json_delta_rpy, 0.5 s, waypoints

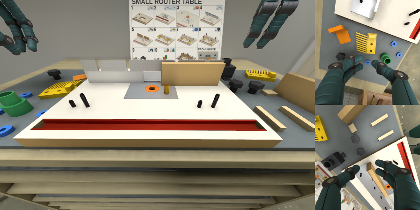R 456 -209 154, -1 4 -100, -89 45 3, 35, tips 0 -27 146, 12 26 147, -12 26 147. L 462 316 138, 0 0 -100, -96 -26 0, 18, tips 0 18 145, 12 -17 147, -12 -17 147. Base. Head 0 38. Camera 189 0 179, 79 0 -62, 0 -100 0

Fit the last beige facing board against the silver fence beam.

{"right": {"position": {"x": -25.3, "y": -122.4, "z": -30.7}, "rotation": {"roll": -1.3, "pitch": -0.7, "yaw": -42.6}, "grip": 0.29, "thumb": {"thumb_x": 0.0, "thumb_y": -0.6, "thumb_z": 0.0}, "index": {"index_x": 0.0, "index_y": 0.2, "index_z": 0.0}, "middle": {"middle_x": 0.0, "middle_y": 0.2, "middle_z": 0.0}}, "left": {"position": {"x": 0.0, "y": 0.0, "z": 0.1}, "grip": 0.15, "thumb": {"thumb_x": 0.0, "thumb_y": 0.2, "thumb_z": 0.2}, "index": {"index_x": 0.0, "index_y": -0.1, "index_z": 0.0}, "middle": {"middle_x": 0.0, "middle_y": -0.1, "middle_z": 0.0}}, "base": {"forward": -0.1, "left": 0.1, "turn_left": 0.0}}
